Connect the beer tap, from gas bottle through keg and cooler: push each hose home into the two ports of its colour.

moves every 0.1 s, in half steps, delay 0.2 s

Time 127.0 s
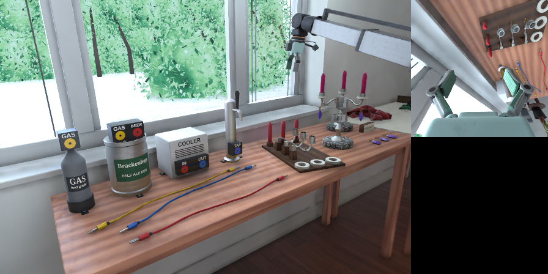C517 R605526605484599505502505400096e625477581

hold
B502500500
B507500500
B515500500
B524500500
B532500500
B539500500
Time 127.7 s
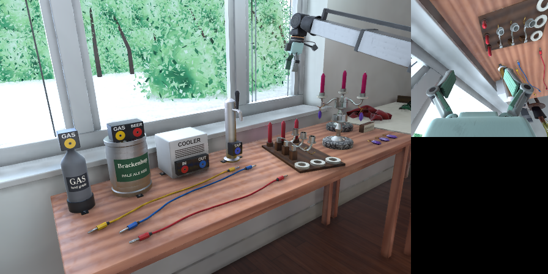C517 R603526604484599505502505400096e623477580

B545500500
B551500499
B557501499
B562501500
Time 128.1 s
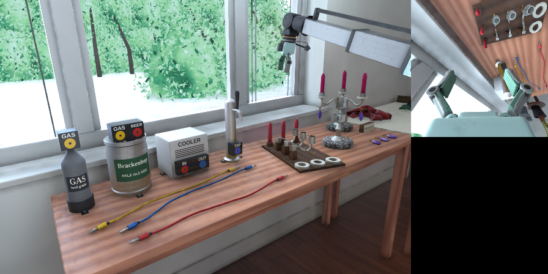C517 R590526596484599505502505400096e610477571

B567500500
B570500500
B573500499
B574500500
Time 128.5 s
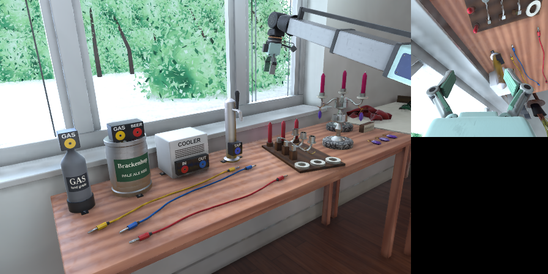C517 R570526582484599505502505400096e589477558

B576501500
B576501500
B576500499
B574500499
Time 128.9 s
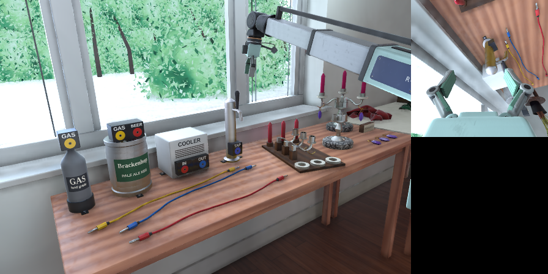C517 R544526566484599505502505400096e563477542

B571501499
B568501500
B564500500
B560500500
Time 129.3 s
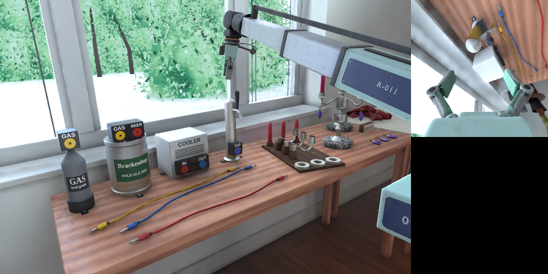C517 R518526550484599505502505400096e538477526

B554501500
B548501500
B542500500
B535500499
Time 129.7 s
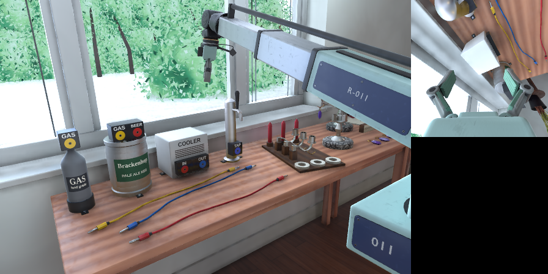C517 R497526537484599505502505400096e516477512

B527500499
B519500500
B512500500
hold
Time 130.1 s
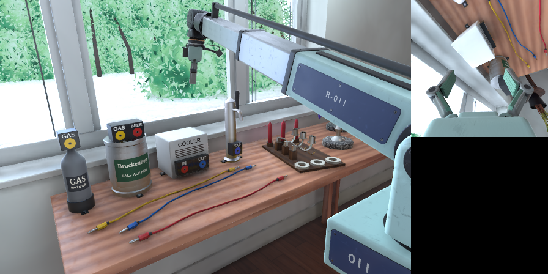C517 R485526529484599505502505400096e504477505

hold
hold
hold
hold
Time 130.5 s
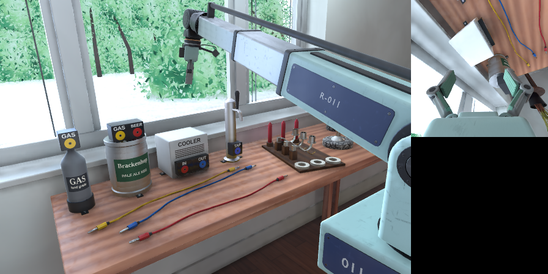C517 R482526527484599505502505400096e501477503

hold
R500500500504472498500
R500500500510442497500
R500500500516404495500
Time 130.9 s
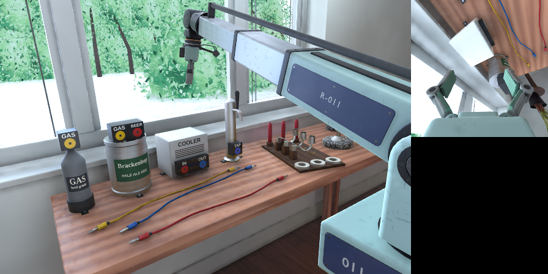C517 R482526527484599505502505400096e502477503

R500500500519378494500
R500500500522360494500
R500500500525352494500
R500500500525348494500
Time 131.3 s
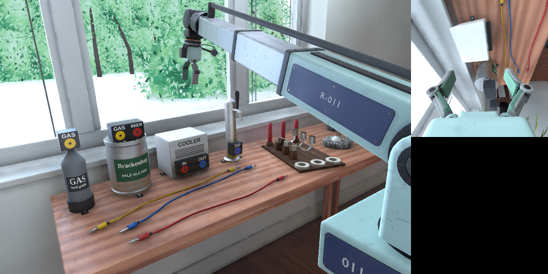C517 R482526527484599505549512413096e501477503

R500500500526348492500
R500500500526348492500
R500500500526348492500
R500500500525348494500
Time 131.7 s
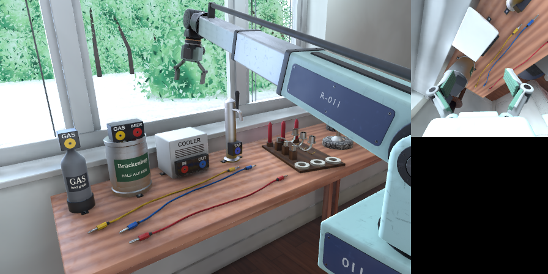C517 R482526527484599505596517476096e502477503

R498500499523354492496
R498506493518388496500
R494512481510426500486
R487526460504452505500
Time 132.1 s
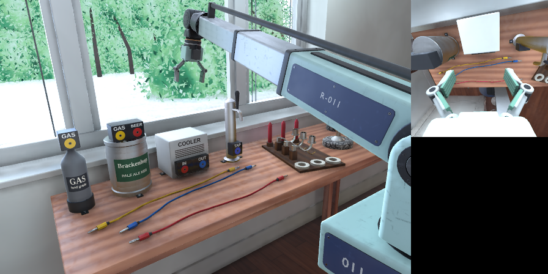C517 R482526527484599505584511553096e502477503

R482540441498460509487
R474554421496458512500
R470562410496454515483
R466568402497452518500
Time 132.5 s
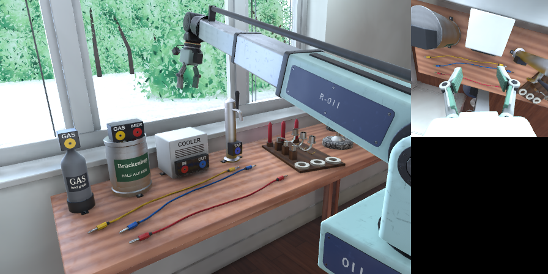C517 R480530521480598502564512576068e502480500

R463568400497450518482
R461570398498450519500
R460572400497450520492
R458572399499450522500
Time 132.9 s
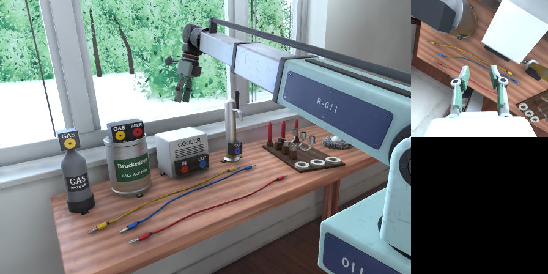C517 R475540507472596494541518589040e502490490

R455572399498452523500
R451574398498452523500
R450574400499452524500
R447578400501452526500
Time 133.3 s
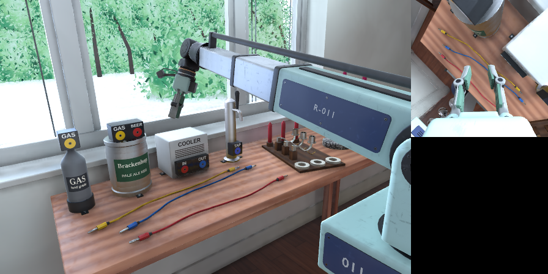C517 R468552491464592485514521597035e501502480

R443578400500452527500
R440580400500454527500
R436580402501456528500
R433582402502456531500
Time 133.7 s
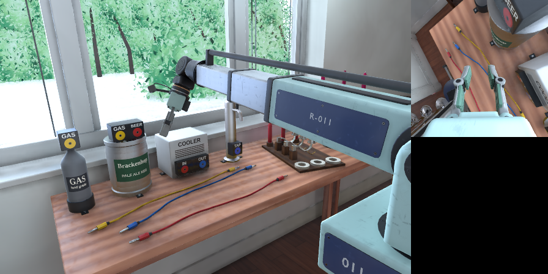C517 R460564476457587475486522597035e498515470

R429584404502456531500
R423586405502458534500
R418586406502458534500
R414588408504462535500
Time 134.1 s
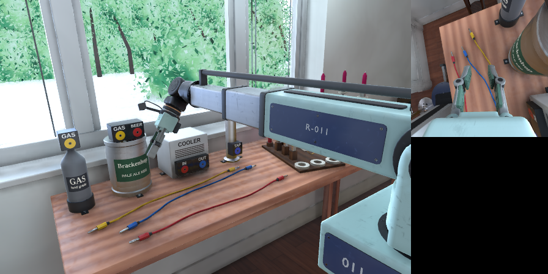C517 R450576461451580464461517591035e492530462

R410590413503464532500
R407590418504470528500
R407586423503478522500
R416576435502486514500
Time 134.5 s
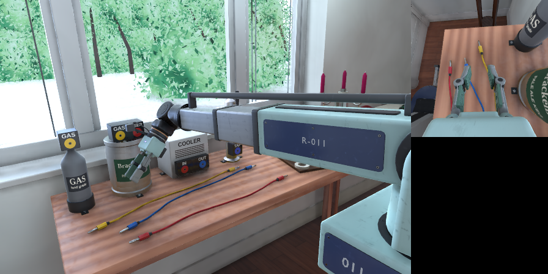C517 R436590447446571455441506581035e484545454

R430562447501492508500
R448546463
R462530477
R476520485
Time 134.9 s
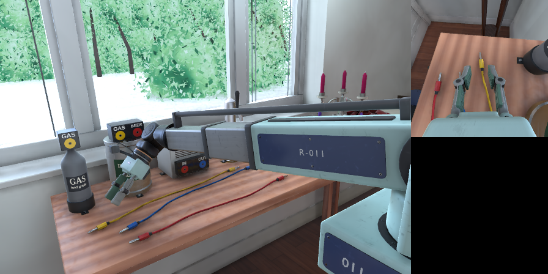C517 R424602437445567451434500575035e473559447

R483514490
R489510494
R494506495
hold
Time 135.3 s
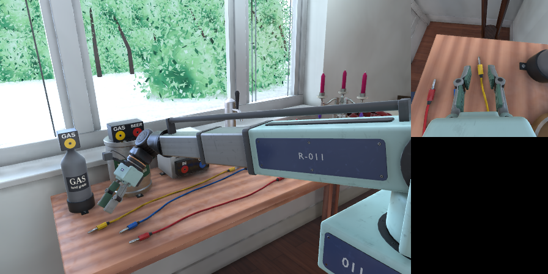C517 R419605434444567451434500575035e469562445

R498502499
R498500499
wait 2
R497506498500498500500
R491516496
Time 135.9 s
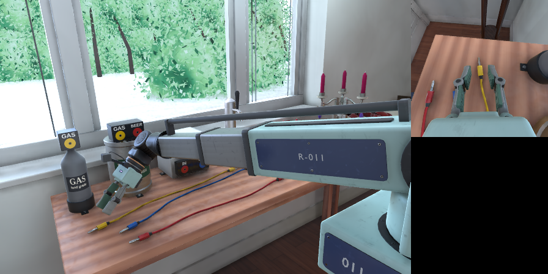C517 R419606434444567451434500575035e468563444

R488534493500496500500
R486548492500496500500
R490554493
R494552495
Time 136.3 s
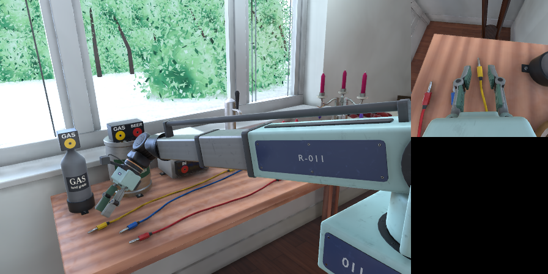C517 R418608433445567450433500574035e467565444

R497540498
R500528500
R500518500
hold
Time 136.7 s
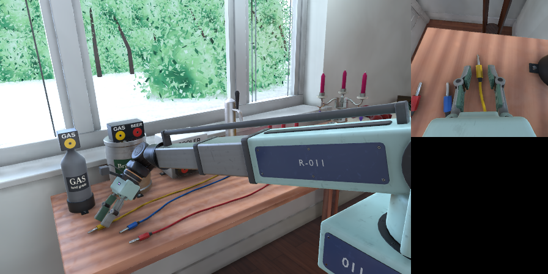C517 R416616432445567450432500574035e465572444

hold
R500500500500500500464
hold
hold
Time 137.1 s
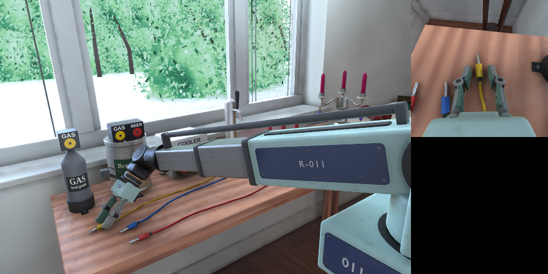C517 R416618432445567450432500574035e465574444

hold
hold
hold
hold
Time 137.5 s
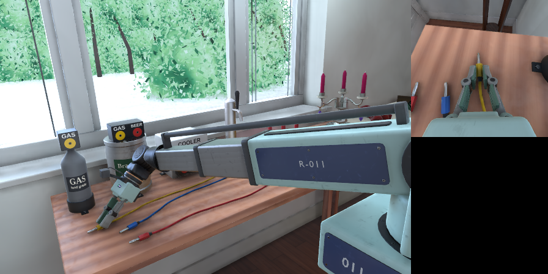C517 R416617432445567450432500574013e465573444

hold
R500488500500502500500
R497472500500508500500
R494452501500520500500
R490438500500532500500
R487432500499542502500
R486430502499548502500
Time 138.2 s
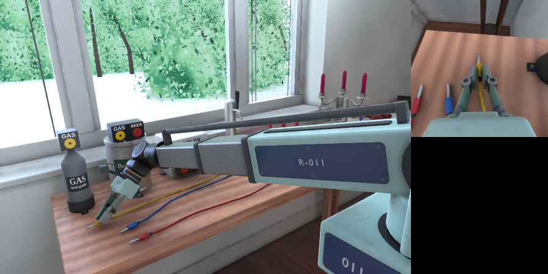C517 R416613433443567453436500577013e466571443

R486434502499552502500
R486440502502554501500
R484442501502556501500
R486444499502556501500
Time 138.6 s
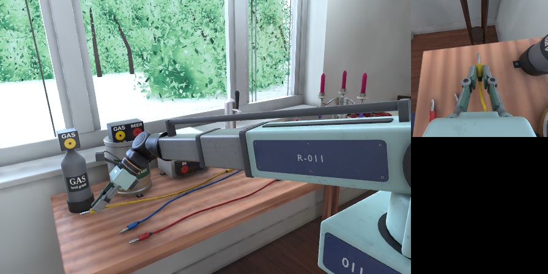C517 R414603433433567468457500590013e470562436

R486446502500556500500
R487446500500556500500
R487448500500554500500
R487448500500556503500
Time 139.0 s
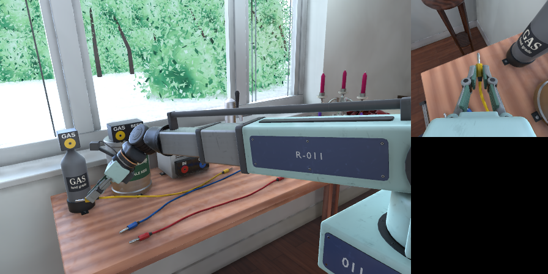C517 R412594433427567489486500599013e472554424

R487448500500554503500
R487448500500556503500
R487448500500556500500
R487448500500556500500
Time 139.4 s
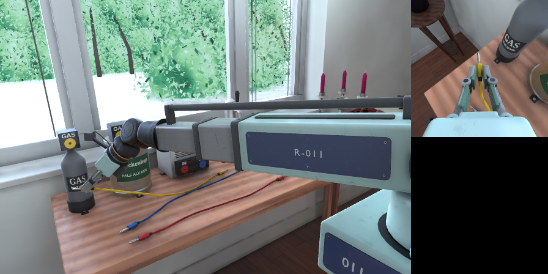C517 R410586433427567511515500599013e472547413

R489448502500556500500
R489448502500556500500
R488446503500556500500
R486446505500556500500
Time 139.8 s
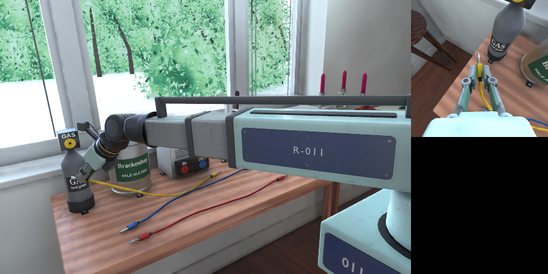C517 R408579433433567532543500590013e468540403

R484446508502556501500
R484446511502556501500
R481450516502552501500
R480454520500544503500
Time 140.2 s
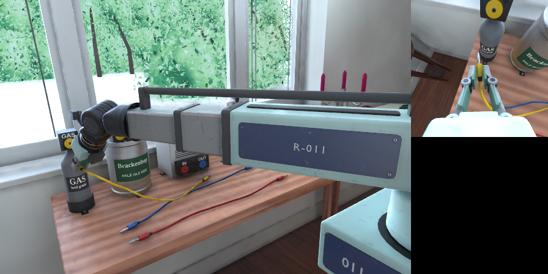C517 R406571434445567550567500574013e460533395

R480466523499534502500
R482474524500524500500
R484484521500514500500
R487492518
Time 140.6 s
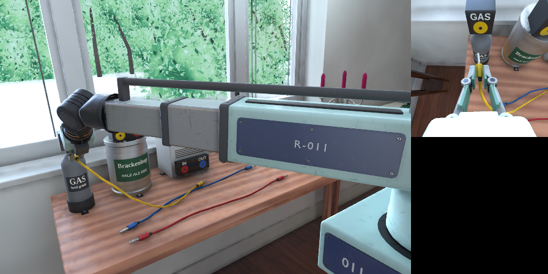C517 R403564437457567561582500557013e451528392

R489496514
R493498510
hold
R498500503
